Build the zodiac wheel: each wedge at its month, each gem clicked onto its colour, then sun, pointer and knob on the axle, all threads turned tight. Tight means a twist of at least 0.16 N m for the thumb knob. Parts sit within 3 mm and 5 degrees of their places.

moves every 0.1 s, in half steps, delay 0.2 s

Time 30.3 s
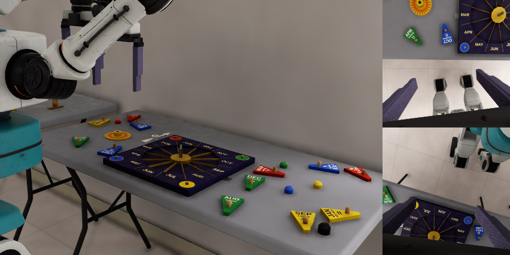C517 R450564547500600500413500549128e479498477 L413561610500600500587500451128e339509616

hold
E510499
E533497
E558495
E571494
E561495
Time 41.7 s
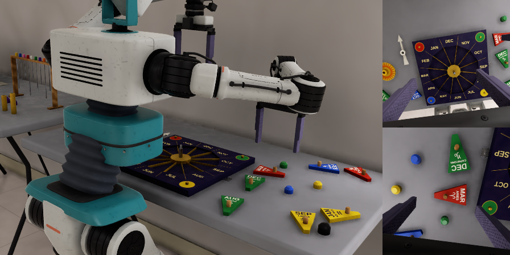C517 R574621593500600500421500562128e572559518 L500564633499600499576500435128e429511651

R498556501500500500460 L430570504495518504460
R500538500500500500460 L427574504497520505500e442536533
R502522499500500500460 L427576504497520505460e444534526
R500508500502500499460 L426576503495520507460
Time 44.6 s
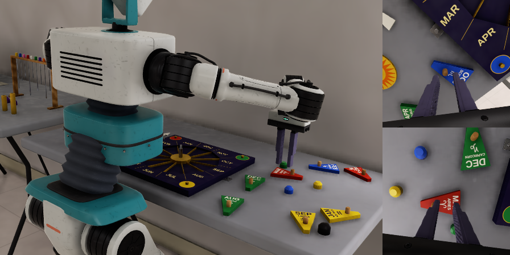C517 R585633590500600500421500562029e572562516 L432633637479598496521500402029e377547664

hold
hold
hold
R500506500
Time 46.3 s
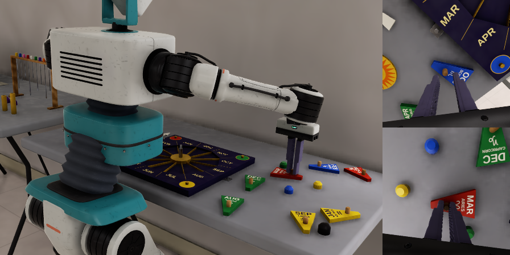C517 R589640589500600500421500562012e571564517 L432633637479598496521500402029e377547664

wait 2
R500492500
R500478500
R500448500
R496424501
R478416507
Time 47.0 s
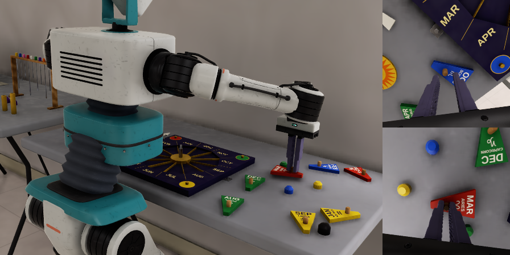C517 R589634589500600500421500562012e572562516 L432633637479598496521500402029e377547664

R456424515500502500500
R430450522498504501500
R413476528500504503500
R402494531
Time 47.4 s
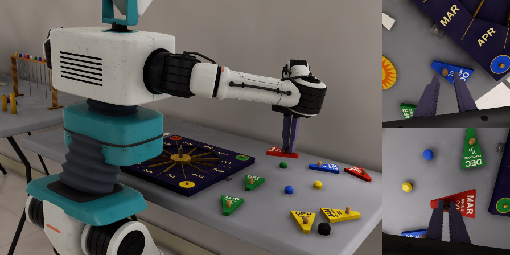C517 R579619592500600500422500563012e572558517 L432633637479598496521500402029e377547664

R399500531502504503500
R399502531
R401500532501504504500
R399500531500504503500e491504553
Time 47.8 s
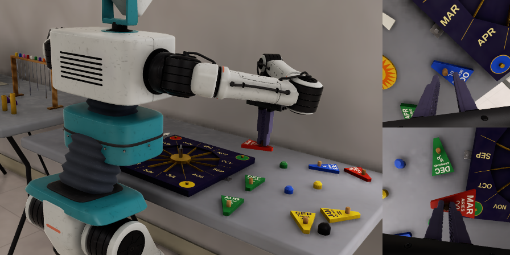C517 R558618599499600501424499565012e572560524 L432633637479598496521500402029e378547664

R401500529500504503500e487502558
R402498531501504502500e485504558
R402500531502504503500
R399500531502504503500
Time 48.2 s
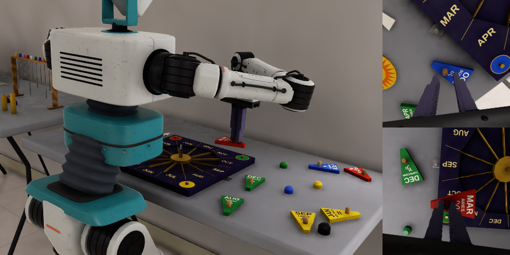C517 R536618605498600501426498568012e569560537 L432633637479598496521500402029e377547664

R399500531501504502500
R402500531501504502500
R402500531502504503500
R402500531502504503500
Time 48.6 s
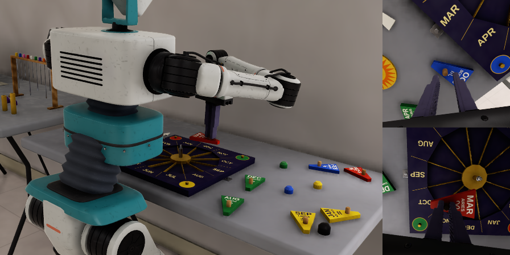C517 R515618612497600502428497570012e562562552 L432633637479598496521500402029e378547664

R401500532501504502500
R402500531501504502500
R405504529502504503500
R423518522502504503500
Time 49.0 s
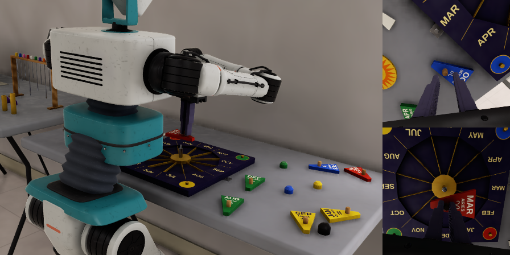C517 R493618619496600503431495572012e551563567 L432633637479598496521500402029e378547664

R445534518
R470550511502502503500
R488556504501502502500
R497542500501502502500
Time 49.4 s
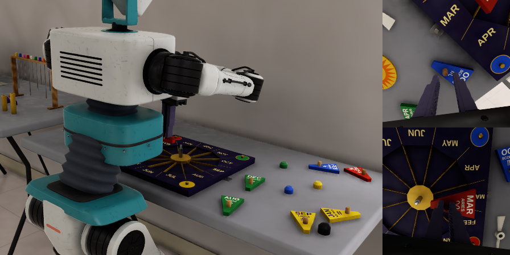C517 R481625623495600504432494574012e542567574 L432633637479598496521500402029e378547664

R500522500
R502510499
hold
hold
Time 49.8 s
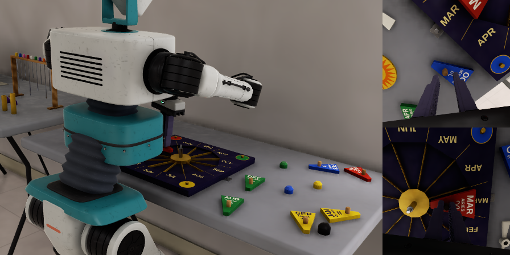C517 R480631623495600505433493574012e542569573 L432633637479598496521500402029e377547664

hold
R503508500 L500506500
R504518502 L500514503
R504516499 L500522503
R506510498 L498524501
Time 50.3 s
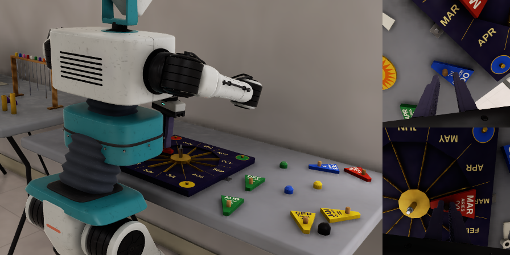C517 R481634623495600505433493574012e542571573 L432635637479598496521500402029e378547664

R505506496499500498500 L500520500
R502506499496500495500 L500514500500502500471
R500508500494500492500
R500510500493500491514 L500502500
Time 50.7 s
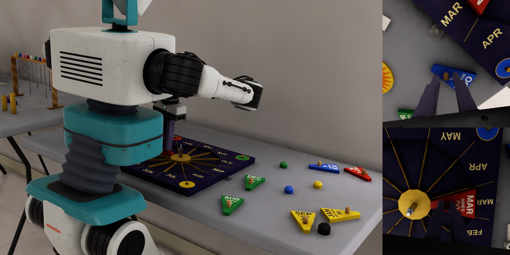C517 R481635623496600504433495574012e542571573 L432639637479598496520500402029e378549664

R498508501
hold
hold
hold
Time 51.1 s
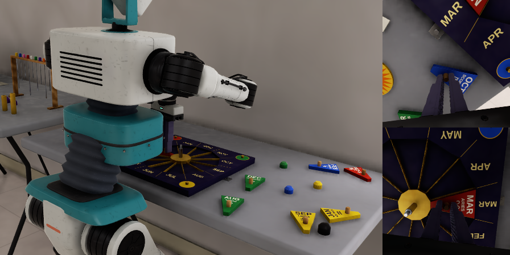C517 R481637623500600500433500574026e539571575 L432639637479598496520500402011e378549664

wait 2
R500492500 L500492500
R500480500 L502478499500498500500
R502456499 L509450498500492500500
R505438496498500501504 L518424494500484500500
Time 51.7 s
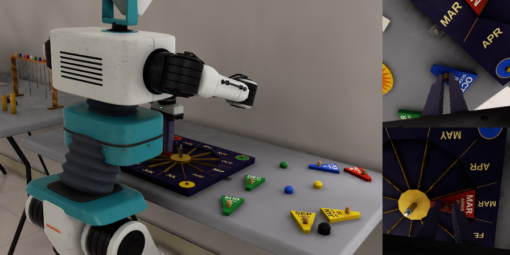C517 R481635623500600500433500574026e539570575 L432637637480598496521500402011e378549664

R519442485500502500500 L533416487498474501500e517462505
R536456472500506500500 L546426481498466501500e539460507
R558476454500508500500 L555450477498464501500
R574492442499510498500 L560476476497464500500
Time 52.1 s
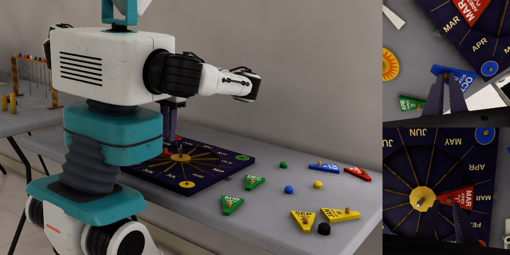C517 R485623620500600501434499576030e544564573 L439621635481598492538500408011e382541665

R579502435497510500500e564508426 L560494476497464500500
R579502433498510501500e561510416 L558500477497464500500
R578500431500510500500 L558500477497462500500
R577500429499510498500 L560500479499462498500
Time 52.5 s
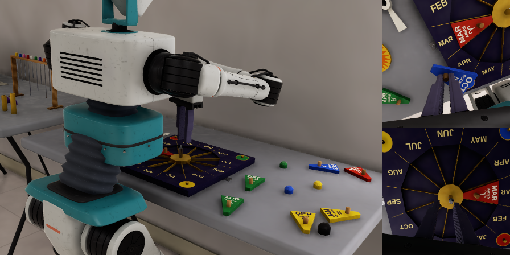C517 R502622606500600500440499580030e558565557 L451617629483597485562499421011e394540666

R574502429497510500500 L560500479499464498500
R574502429497510500500 L560500479499464498500
R574500426499510498500 L560500479499464498500
R570500424499510498500 L560500479499464498500
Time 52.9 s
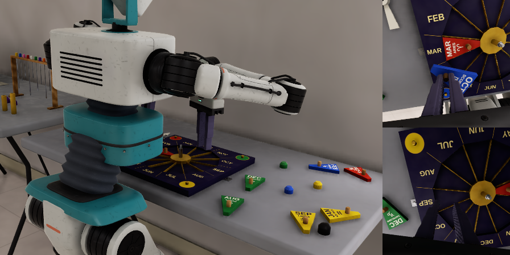C517 R518622591500600500446500584030e569564535 L464617625488597480581498442011e404540667

R569500423497510500500 L560500476499464498500e542494495
R569500423498510501500 L558500477499464498500
R569500423500510500500 L561498480499464498500
R565500421499510498500 L561500480499462498500
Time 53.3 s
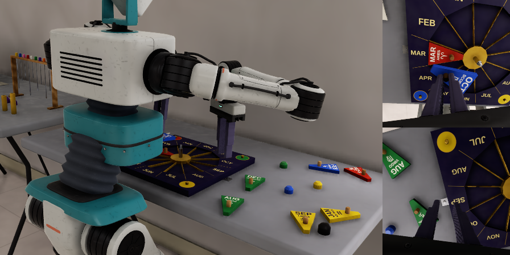C517 R534622574499600500453499588030e572561509 L477618620494597477594497466011e413539666

R564500419499508498500 L560500479499462498500
R564500419499510498500 L560500479499464498500
R563500418497510500500 L561500480499464498500
R561500416498510501500 L561500480500464497500e536490487
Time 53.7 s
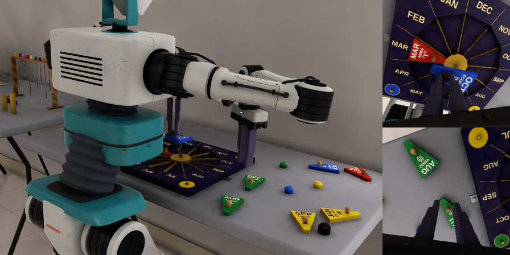C517 R548622556500600500460500591030e566554483 L490617615501597476600497493011e423540663

R560500415500510500500 L561500480500464497500
R559500413499510498500 L559502481499464498500
R557500414499510498500 L558518483499462498500
R556502413500510500500e437472440 L553536484499464496500
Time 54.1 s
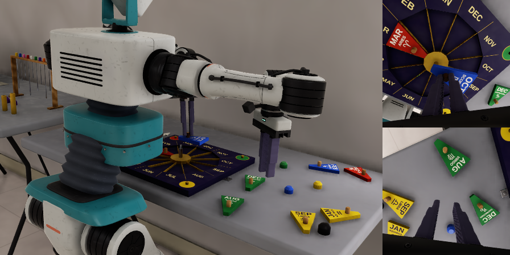C517 R561622538500600500466500594030e554545464 L504618611509597477598496521011e432539660

R554514410500510500500 L540550486500466497500
R552526411499510498500 L527556492500472497500
R547542414499510498500 L513544497500482497500
R540550425499510498500 L503524500499492498500
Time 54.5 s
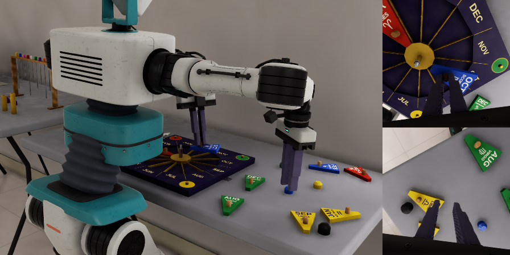C517 R572625518500600500474500596030e541539453 L513628608515597480589495544011e439543657

R528540448 L500510500
R515522473499504498500
R505508491
hold
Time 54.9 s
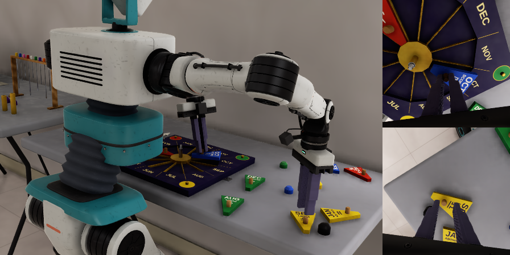C517 R579633507500600500479500598030e538537451 L513631608517597480588495548011e439545657

R500500500
hold
R500502500 L498500501
R500508503 L498510501
R500514503 L497518500
R501520502 L496518501
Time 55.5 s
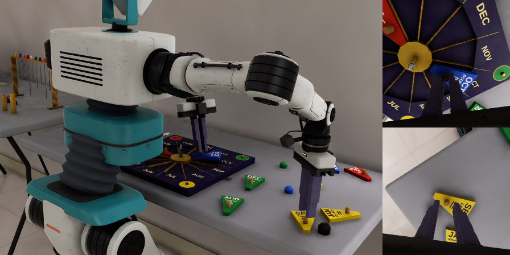C517 R579634506501600500479500598030e538537451 L513631608517597480588495548011e439545657

R500524500501500502500 L493510501
R500520500 L496508501501500502500
R500514500500500500470 L497508500501500504500e512496493
R500508500e500508500 L500510500502500509500
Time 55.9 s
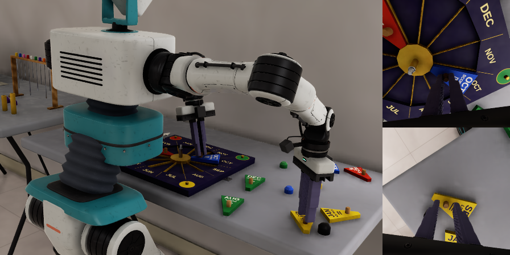C517 R579638507500600500479500598030e540537452 L512634608517596480588494548011e439546657

R500504500 L500510500501500512515
L500506500502500509500
L500504500
hold
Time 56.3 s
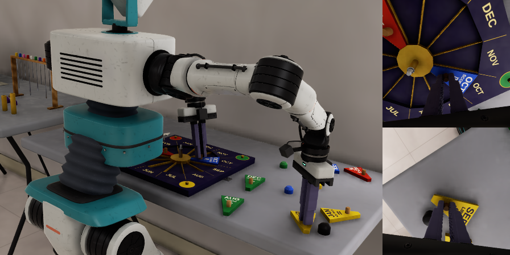C517 R579640507500600500479500598011e540539452 L512636608511598481588500548011e442547655

hold
hold
hold
hold
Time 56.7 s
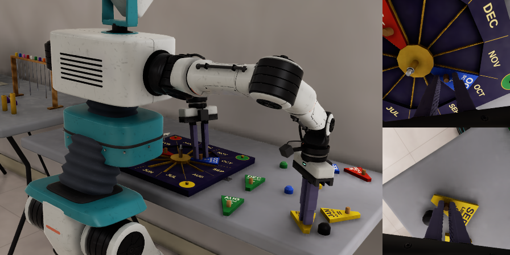C517 R579640507500600500479500598011e540539452 L512637608510598481588500548026e443547655

hold
R498492507500504500500 L500490500
R494480515500510500500 L500478503
R486458534500522500500 L491456512
R480442552500532500500 L477440523501500502500e474458513
R472448565502536499500 L459442542
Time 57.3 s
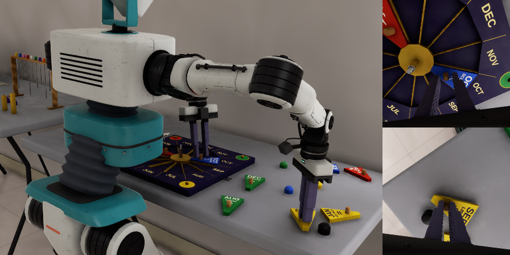C517 R578637509500600500485500599011e540538452 L512633609510598481588500548026e441544656

R469466570503538500500 L444458562504500502500
R467482572501538502500 L434478572
R467494572501538502500 L433492576502500503500
R466500570502538499500 L431502577504500505500e423494522
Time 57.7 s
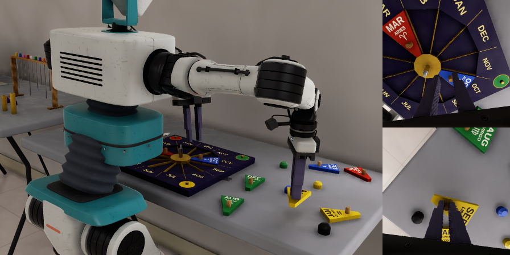C517 R572627523501600501512499599011e546541457 L503622619510598484588499548026e427538662

R463500570502540499500 L430502576e424492517
R462500568502540499500 L430500576504500502500
R461500567503538500500 L431500577504500502500
R461500567503538500500 L431500577504502505500
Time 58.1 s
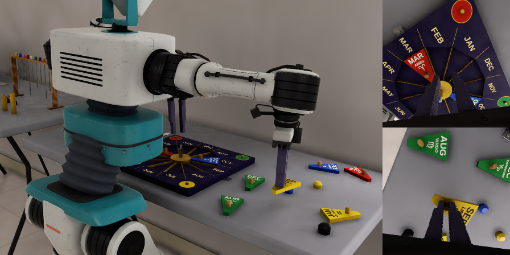C517 R564627539501600501540498592011e556547466 L487622636508599486588500548026e409537666

R459500565502538499500 L430500576504500505500
R458500563502538499500 L431502574504500502500e431498496
R455500563502538499500e535524574 L430502576504500502500
R454500561502540499500 L433500576504500502500
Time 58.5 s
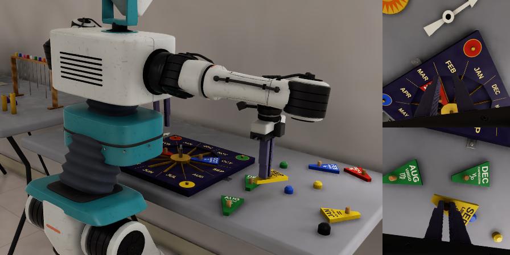C517 R556627553503600501564497577011e564553480 L472622653507599488588500548026e393538666

R453500560502540499500 L431500577504500505500
R452500558502538499500 L431500577504500505500
R452500558500538500500 L433500576504500502500
R449500558500538500500 L433500576504500502500
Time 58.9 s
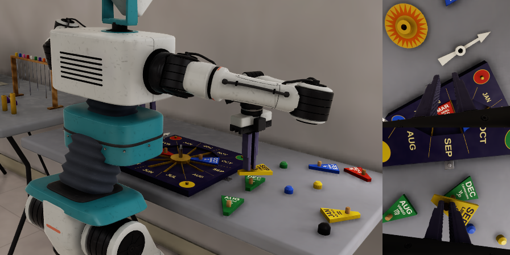C517 R547627565504600501581496558011e569557493 L459622667505599490588500547026e383539664

R448500556502538499500 L431500577504500502500e464500487
R446500555502540499500 L430500576504500502500
R445500553500540500500 L433500576505500503500
R445500553500538500500e485514591 L431502577
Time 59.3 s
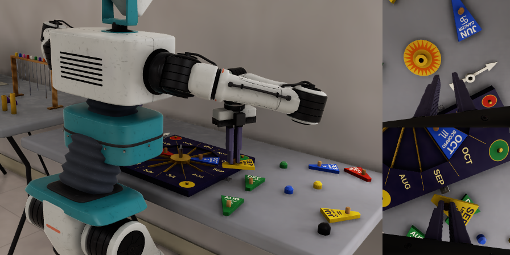C517 R534627579505600500595495530011e571565518 L442622686504600493588500547026e371540661

R444500552502538499500e478510591 L431500577504500502500
R441500551502538499500 L431500574504500502500
R439506548500538500500e470504585 L430504576505500503500
R443516545500538500500e469494578 L431514577505500503500
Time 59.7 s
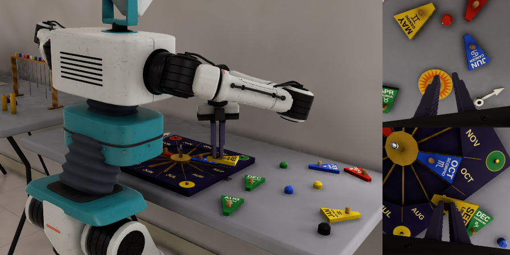C517 R522627590506600498600494501011e567568538 L427622702503600495588500547026e367542659

R450522540500536500500 L433528576
R465520527500526500500 L438544569504500502500
R481514512500516500500 L446552560505500503500
R494506505 L462542542
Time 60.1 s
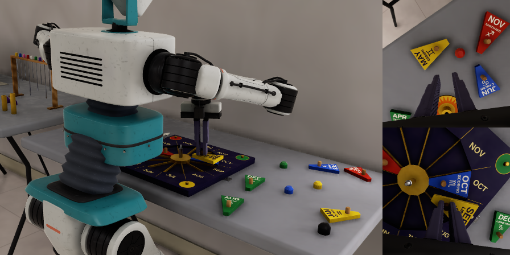C517 R510631599505600496596494474011e561569552 L412626719501600497588500547026e369545661

R498502501 L480524523504500502500
L495510509
L500502503
hold
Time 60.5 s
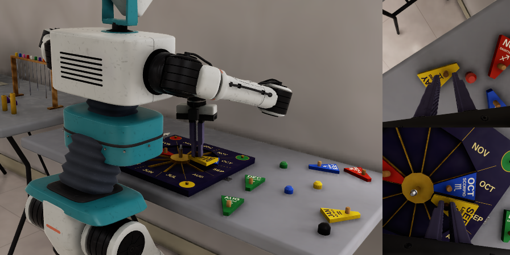C517 R509632600505600496595494470011e560570552 L405634727500600500588500547026e372548662

hold
hold
R499510498 L499508498
R499518498500502500500 L497516500
R497516500 L497520500
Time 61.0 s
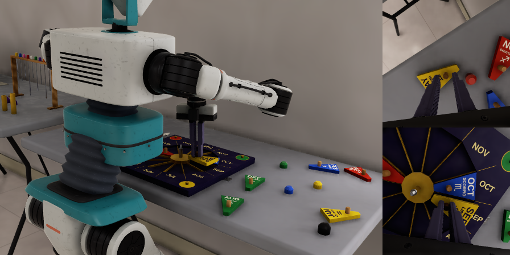C517 R509633600505600496595494470011e560570552 L405635727500600500588500547026e372548662

R495508504 L500522500
R495506504 L500520500
R497506502502500503500 L500514500500498500474e505496503
R498508501506500508500 L500508500e506498501
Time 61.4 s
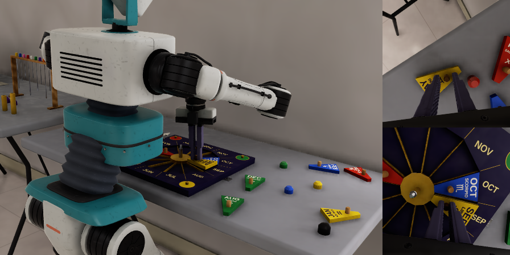C517 R508635600506600495595493469011e559571552 L404639727500600500588500547026e373550662

R500510500509500508515 Le501500502
R500508500507500505500
hold
hold
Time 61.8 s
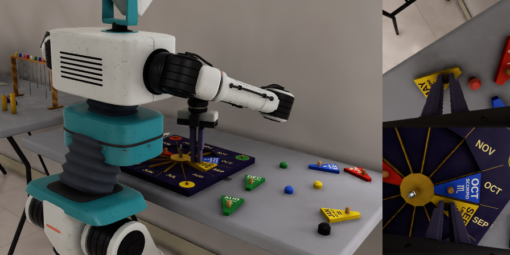C517 R509637600501600500595499469011e561573548 L405640727500600500588500548012e374549662

L500500500
hold
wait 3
R500494500 L505492493500502500500
R500486500 L511480481500504500500
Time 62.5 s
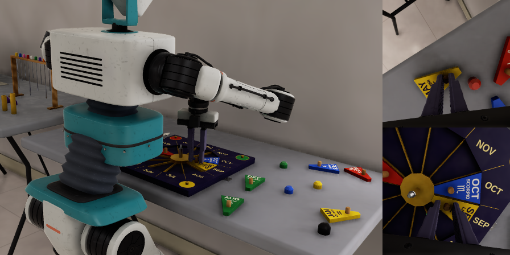C517 R508637600501600500595499469026e561573548 L404640727500600500588500548011e374549662

R502476499 L525458457500506500500
R505470496 L539442433497510500500
R520476484500498500500 L550446418497512500500
R539488469498494501500 L554464410497510502500
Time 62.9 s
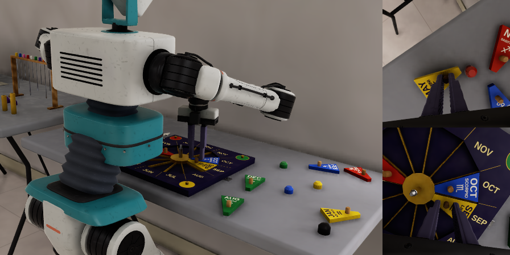C517 R509632600501600500595499469026e562570548 L410632718500600500590500543011e367546659

R563496453498492501500 L555482405497510502500e485488491
R581498441500492500500 L557494404497512500500
R589500432500492500500 L555498405497512500500
R591500431500492500500 L557500407497510500500
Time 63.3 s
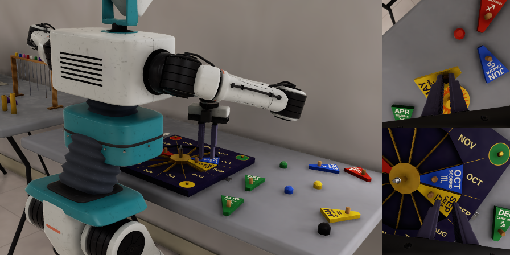C517 R522631591500600500596500474026e569567533 L422627698499600500593501536011e362543657

R592502433500492500500 L557500407496510501500
R590502434500492500500 L555500405497512502500e526490513
R589500432499492498500 L555500405498512501500e532488515
R589500432499492498500 L557500407497510500500e539490517
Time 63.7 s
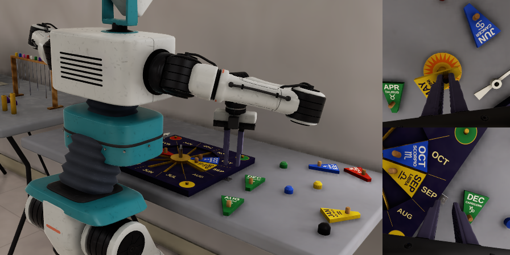C517 R541631576500600501598500480026e571562507 L434627678497600499596503528011e365542658

R589500432499490498500 L557500407497510500500e549492520
R591500431498490501500 L557500407498512501500e563490522
R592500433498492501500 L557500407498512501500e570490521
R592500433499492498500 L554500407497512500500e575492517
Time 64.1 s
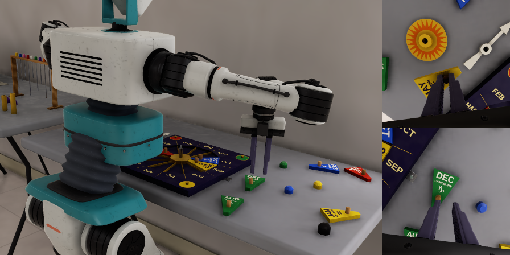C517 R561631561500600500599500486026e567556487 L446627657496600499598504520011e376540663

R589500432500492497500 L554500407497510500500e585490514
R589500432500492500500 L557500407497510500500
R592500433500490500500 L557500407498512501500
R590500434499490498500 L557500407498512501500
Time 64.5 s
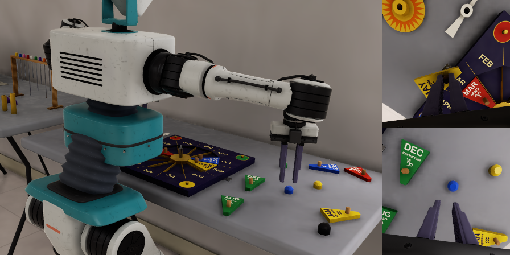C517 R581631546500600500600500492026e562551475 L458627637495600498599505512011e395538666

R589500432499492498500 L557502407498510501500
R589502432499492498500 L555506408497510500500e609504480
R583510437500492500500 L550514415497512500500e600508475
R572516446500492500500 L543522425497510500500e589516471
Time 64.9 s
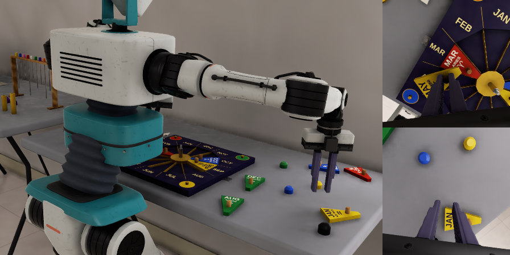C517 R598631533500600500600500497026e559549471 L469627619494600498600506504011e413538665

R550514463499494498500 L532522450497508500500
R526508482499496498500 L517514474
R509504493 L505506491
hold
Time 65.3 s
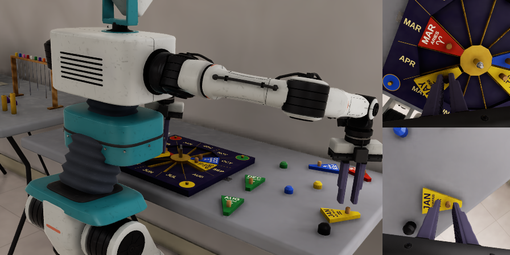C517 R612633523499600500600501503026e560550472 L477632605493600497600507497011e433541660

L500500500
hold
L500502500
R500506500 L501510502501502502500
R500514500 L503518500
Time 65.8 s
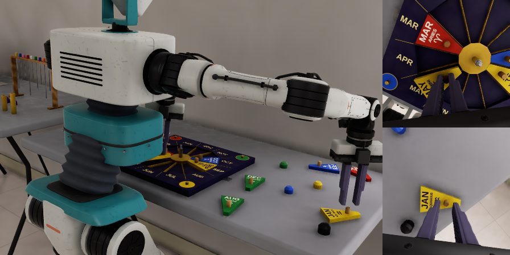C517 R612634523499600500600501503026e560550472 L477632605494600497600506497011e433542660

R500522500 L503516500
R500524500 L504510502502500499500
R500520500500500497500 L505506503
R500514500500498497474 L504506502502500496500
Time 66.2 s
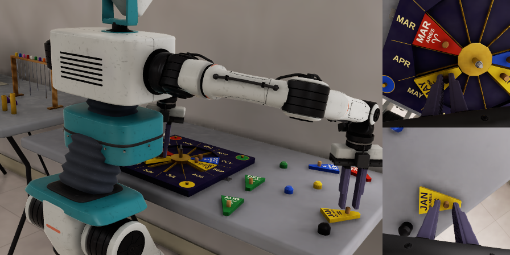C517 R612638523499600500600501503026e560551473 L478635605493600498600507496011e435544659

R500508500 L501508502504498492500
L500510500504500489514
L500506500501500492500
L500502500
